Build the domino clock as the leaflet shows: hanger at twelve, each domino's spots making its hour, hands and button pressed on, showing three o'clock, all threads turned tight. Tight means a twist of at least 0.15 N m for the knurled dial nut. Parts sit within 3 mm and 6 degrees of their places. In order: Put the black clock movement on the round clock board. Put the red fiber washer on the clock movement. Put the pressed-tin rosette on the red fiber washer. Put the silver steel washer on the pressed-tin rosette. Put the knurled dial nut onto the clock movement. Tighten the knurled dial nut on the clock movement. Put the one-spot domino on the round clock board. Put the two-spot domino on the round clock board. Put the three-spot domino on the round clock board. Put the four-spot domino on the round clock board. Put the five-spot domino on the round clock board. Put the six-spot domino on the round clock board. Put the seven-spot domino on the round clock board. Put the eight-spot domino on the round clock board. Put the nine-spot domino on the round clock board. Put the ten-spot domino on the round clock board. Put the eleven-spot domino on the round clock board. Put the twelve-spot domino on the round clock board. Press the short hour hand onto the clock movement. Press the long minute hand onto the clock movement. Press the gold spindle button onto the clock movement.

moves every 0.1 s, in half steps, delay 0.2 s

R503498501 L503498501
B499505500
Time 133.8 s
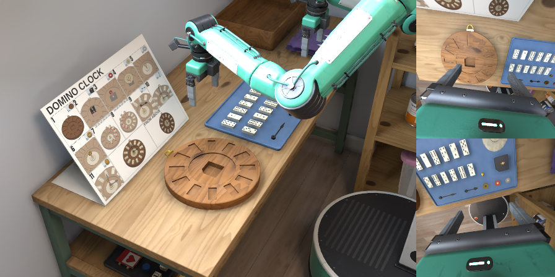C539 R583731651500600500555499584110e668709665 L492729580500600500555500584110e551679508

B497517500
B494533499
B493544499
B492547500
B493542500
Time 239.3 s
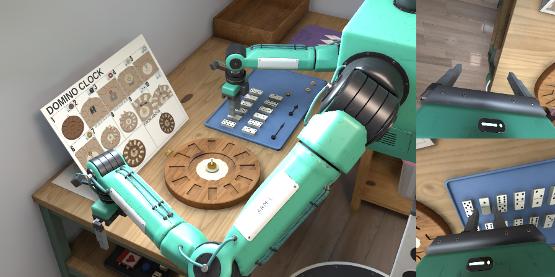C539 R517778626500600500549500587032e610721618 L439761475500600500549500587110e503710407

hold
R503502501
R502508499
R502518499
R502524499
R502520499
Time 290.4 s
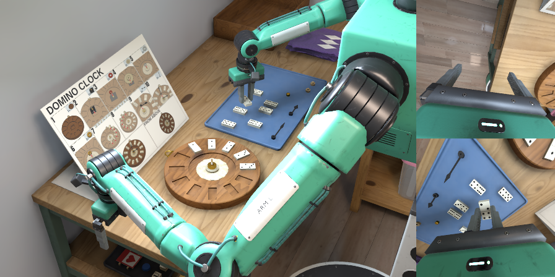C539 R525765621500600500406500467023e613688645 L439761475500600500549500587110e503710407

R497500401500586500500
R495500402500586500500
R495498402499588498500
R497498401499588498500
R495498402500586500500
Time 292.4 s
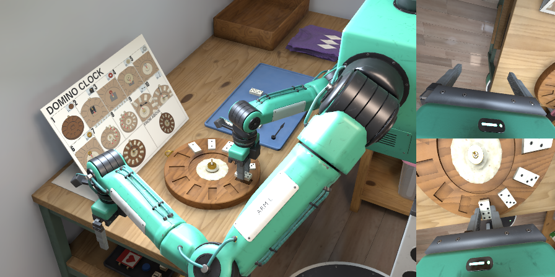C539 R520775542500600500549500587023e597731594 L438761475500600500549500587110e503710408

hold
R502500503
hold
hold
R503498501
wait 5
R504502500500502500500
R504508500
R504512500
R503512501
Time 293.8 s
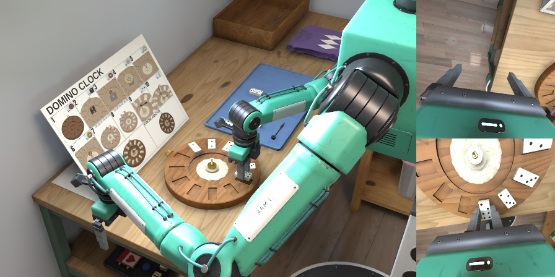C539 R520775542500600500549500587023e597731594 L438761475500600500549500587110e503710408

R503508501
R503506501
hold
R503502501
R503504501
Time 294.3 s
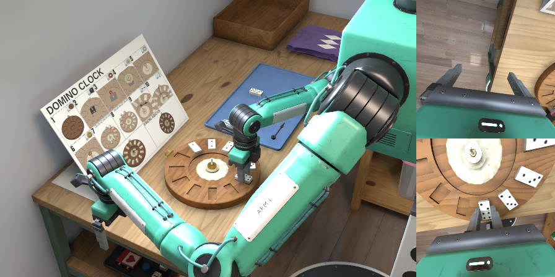C539 R520778542500600500549500587023e598732594 L438761475500600500549500587110e503710408

R503508501
hold
hold
hold
R503500501498500501510
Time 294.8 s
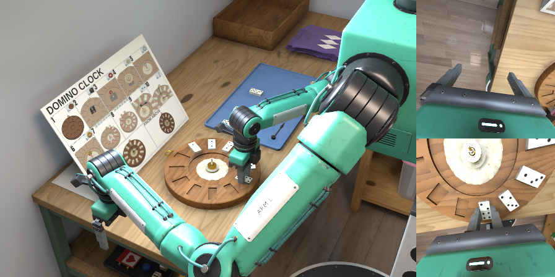C539 R521780542500600500549500587023e598732593 L438761475500600500549500587110e503710408

R503500501498500501508
R503498501500500500500
hold
R501496502
R501488502
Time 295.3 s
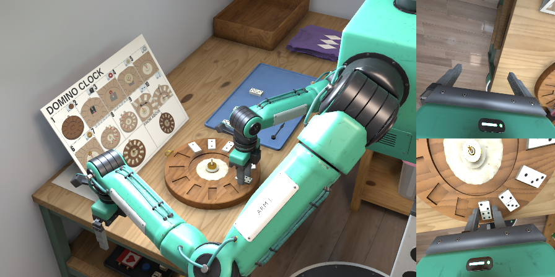C539 R521780542500600500549500587031e598732593 L438761475500600500549500587110e503710408

R503472501
R505448504
R506430513
R510440534
R516464559e514482545
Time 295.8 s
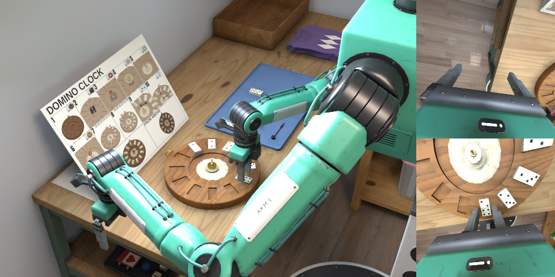C539 R521774542500600500549500587031e598731594 L438761475500600500549500587110e503710408

R524484587
R529494607
R533500621
R535500627
R534500630
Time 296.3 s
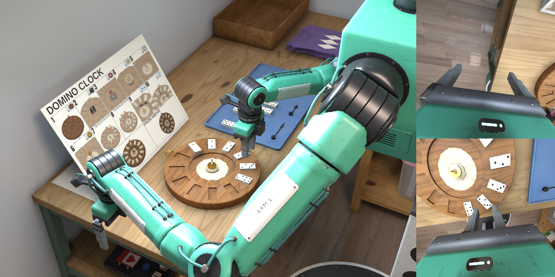C539 R525765560500600500550500587031e604727607 L438761475500600500549500587110e503710408

R534498630
R536498629e559452564
R534500625e557450557
R533502628
R535508627500500500503
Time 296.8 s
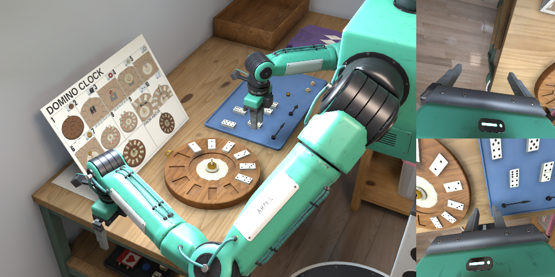C539 R534765593500600500549500587031e622717624 L439761475500600500549500587110e503710408

R534518622
R530528611
R524538591
R517542565
R511538536
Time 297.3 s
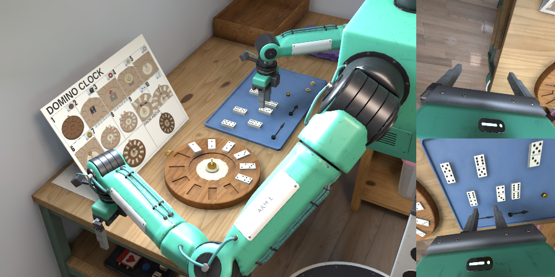C539 R542769626500600499549501587034e635706634 L439761475500600500549500587110e503710408

R506528517
R502516503
hold
hold
R502498499
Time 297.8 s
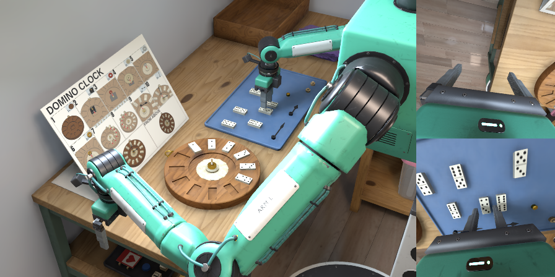C539 R545778636500600499549500587034e637706634 L439761475500600500549500587110e503710408

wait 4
R501498497
hold
R501498497
hold
hold
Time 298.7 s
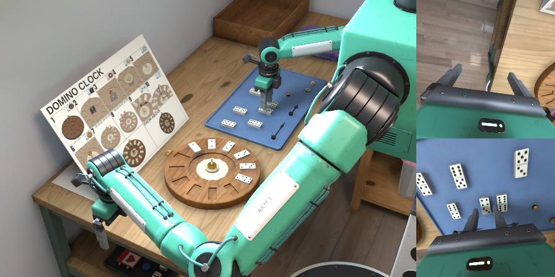C539 R545778635500600500549500587034e637706634 L439761475500600500549500587110e503710408

R502502499500498500500
R502508499
R502518499
R503526498
R503522498
R502514499
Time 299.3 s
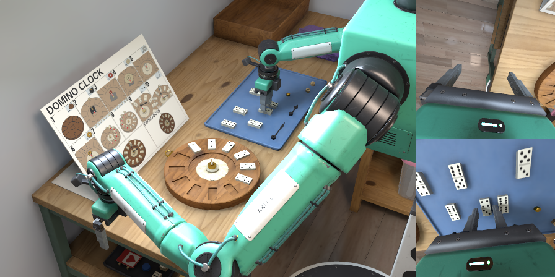C539 R545781635500600500549500587034e636706633 L439761475500600500549500587110e503710408

hold
R502502499500500500481
hold
hold
hold
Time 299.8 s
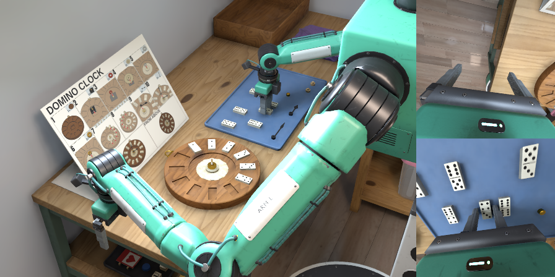C539 R545784635500600500549500587025e636708632 L439761475500600500549500587110e503710408

R502496499
R502488499
R502472499
R500444496500498500500
R497422488500492500500
R491422468500476500500
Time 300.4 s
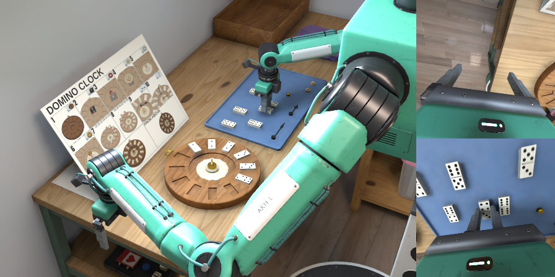C539 R545782635500600500549500587023e636707633 L439761475500600500549500587110e503710408

R485438446500460500500
R477464418500442500500
R467486395500426500500
R463496381500414500500
R461498378500412500500
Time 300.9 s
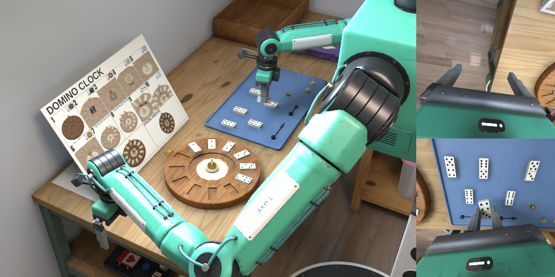C539 R541765624500600500523500597023e634703636 L439761475500600500549500587110e503710408

R462498375498410501500e420516482
R461498373498410501500
R462498375498410501500
R462498375500410500500
R463498377500410500500
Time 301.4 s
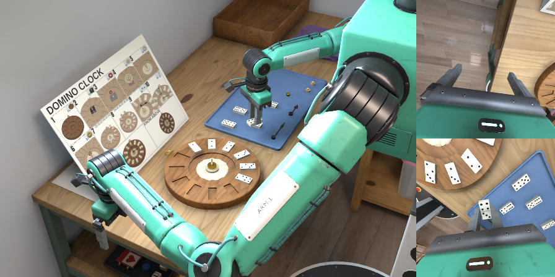C539 R530765592500600500445500584023e615708631 L439761475500600500549500587110e503710408

R463498377498410501500
R463498377498410501500
R464500379498412501500
R463508381498414501500
R467518391498420501500
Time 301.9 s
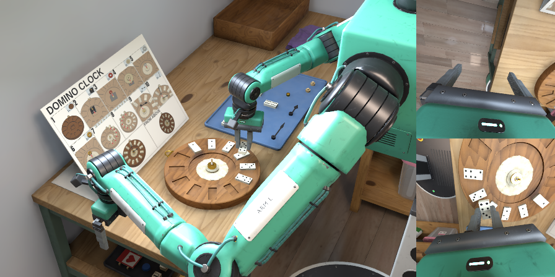C539 R520765559500600500401500516023e590711620 L438761475500600500549500587110e503710408

R475528412498436501500
R482532438499454503500
R492532465499474503500
R498526485498488501500
R502514496
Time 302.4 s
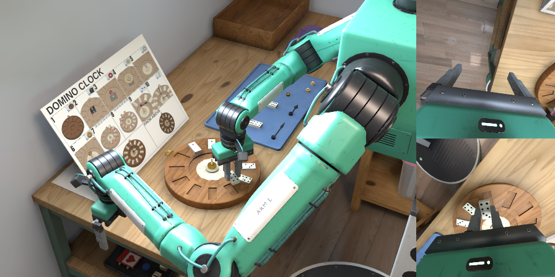C539 R511771534500600500412501453023e571710605 L438761475500600500549500587110e503710408

R502506499
hold
hold
hold
hold
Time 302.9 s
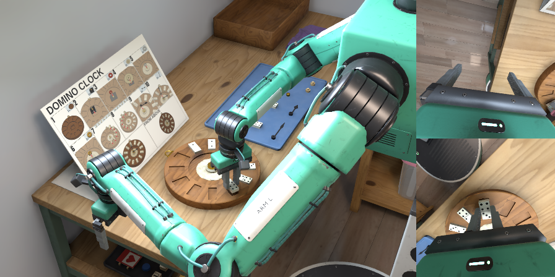C539 R510775531500600500414500449023e570711603 L438761475500600500549500587110e503710408

hold
R504498502
R505498504
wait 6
R500502500
R500508500
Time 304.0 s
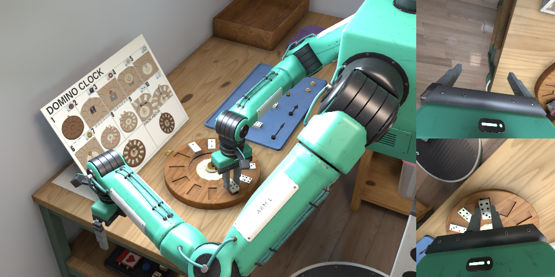C539 R511775532500600500414500449023e571711603 L438761475500600500549500587110e503710408

R500508500
R503506501
R503504501
R503504501
R501502502
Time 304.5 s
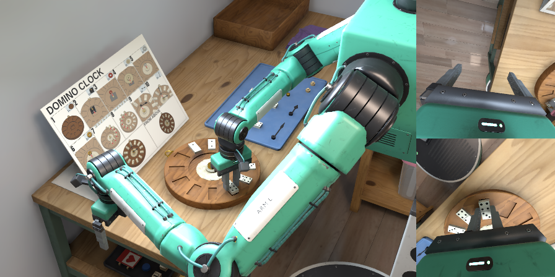C539 R511777532500600500414500449023e571712602 L438761475500600500549500587110e503710408

R501504502
R501506502
R503506501
hold
hold
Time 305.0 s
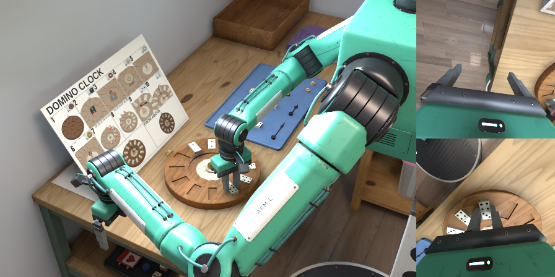C539 R510779532500600500414500449023e571712602 L438761475500600500549500587110e503710408

R503500501500502500510
R503500501500502500508
hold
hold
R502496499
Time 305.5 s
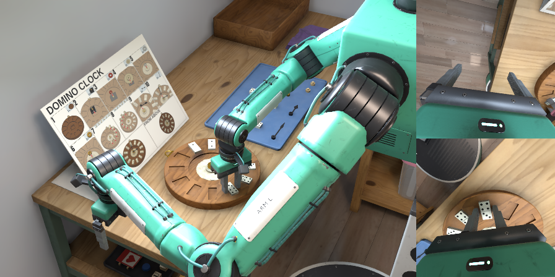C539 R510780532500600500414500450031e571713602 L438761475500600500549500587110e503710408

R503486501
R501472502
R501448506500502500500
R506432513500506500500
R510442531500518500500
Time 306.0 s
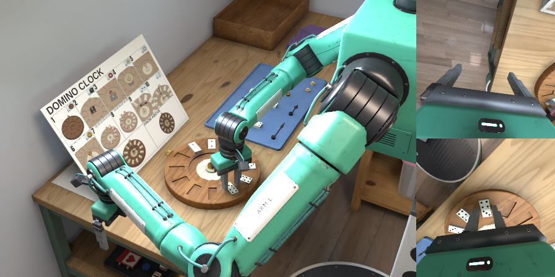C539 R510776532500600500414500450031e571712602 L438761475500600500549500587110e503710408

R513464555500532500500
R519484587502548499500
R523496608502560499500
R526500621500566500500
R528500624500570500500
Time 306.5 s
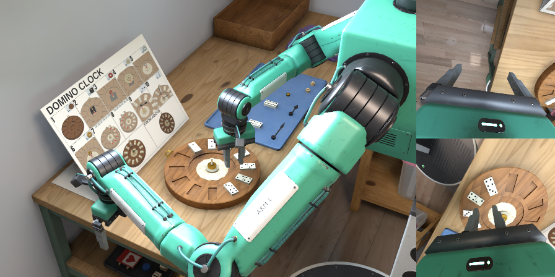C539 R513765546500600500403500476031e576709612 L438761475500600500549500587110e503710408

R528498624500572500500
R528500627502572499500
R529500628502572499500
R528500627500572500500
R526500625500572500500
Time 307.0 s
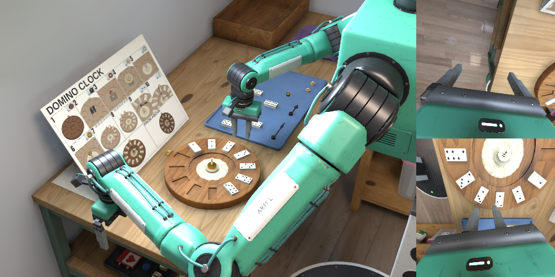C539 R520765579500600500408500539031e598708627 L439761475500600500549500587110e503710407

R526500625500570500500
R526498628502570499500e554476530
R528498627502572499500
R526498625502572499500
R526500625500570500500
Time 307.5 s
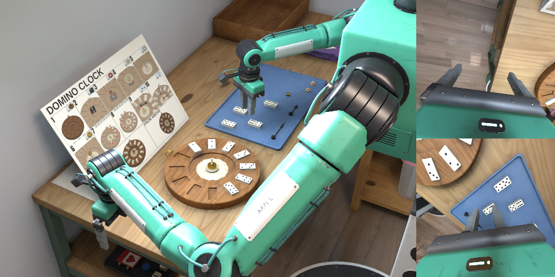C539 R527765613500600500451500587031e616703636 L439761475500600500549500587110e503710407

R526502625501570502500
R526506625501572502503
R526518621502568499500
R524532610502562499500
R519540587500550500500
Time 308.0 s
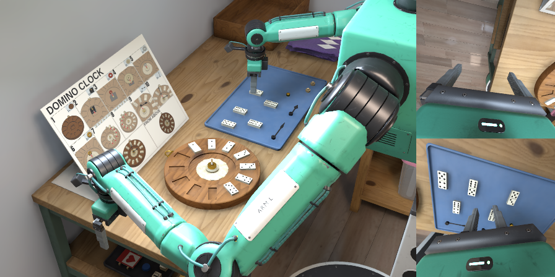C539 R534766646500600500515500599034e627699639 L439761475500600500549500587110e503710407

R513542563501536502500
R508538535503522501500
R504528514
R502514503500502500500
R502504499
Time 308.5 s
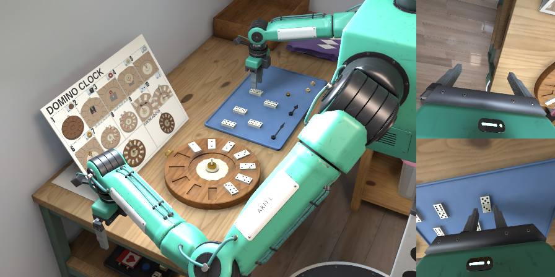C539 R538777664500600500549500587034e626701638 L439761475500600500549500587110e503710407

R501500497
hold
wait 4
R501498497
hold
R501498497
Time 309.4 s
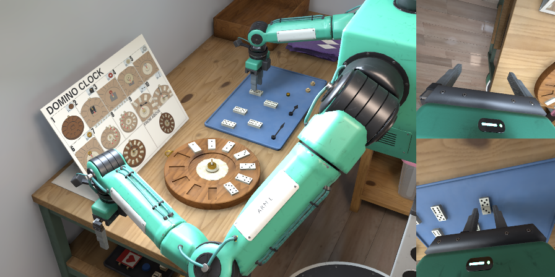C539 R538778664500600499549500587034e625702638 L439761475500600500549500587110e503710407

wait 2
R502502499
R502508499
R502518499
R502524499
R502520499
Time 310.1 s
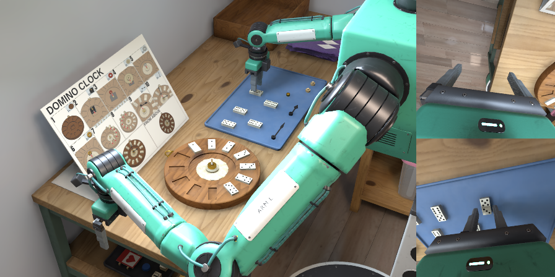C539 R538779664500600499549500587034e625702637 L439761475500600500549500587110e503710407

R502512499
hold
R501500497501500502481
hold
R502498499
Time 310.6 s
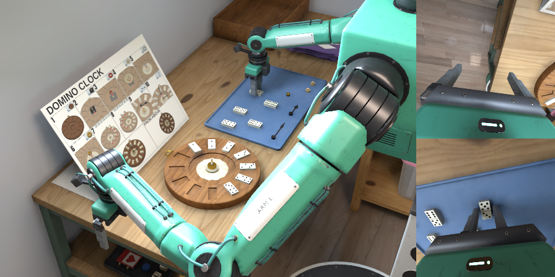C539 R538784664500600499549500587034e624704636 L439761475500600500549500587110e503710407

hold
hold
R502488499
R502472499500500500490
R501444494e506476517
R499422487500496500500
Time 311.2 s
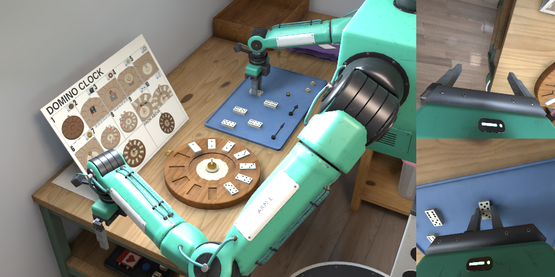C539 R538783664500600500549500587023e625704636 L439761475500600500549500587110e503710407

R492422465500486500500
R484436441499474498500
R475462412499462498500
R470484392500452500500
R465496373500446500500
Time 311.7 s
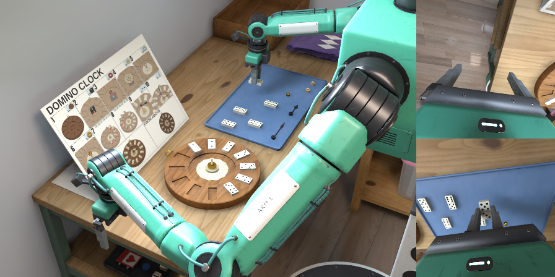C539 R536767657500600500540500592023e627698640 L439761475500600500549500587110e503710407

R463498370500444500500
R462498368500442500500
R464498371498442501500
R464498371497442499500
R463498370500442500500
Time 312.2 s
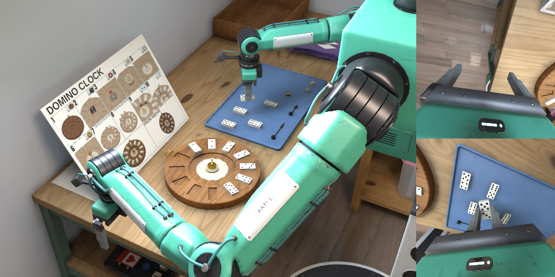C539 R526765625500600501493499600023e619703636 L439761475500600500549500587110e503710408

R463498370500444500500e425516467
R465498369500444500500
R463498370498444501500
R463498370498442501500
R464498371500442500500
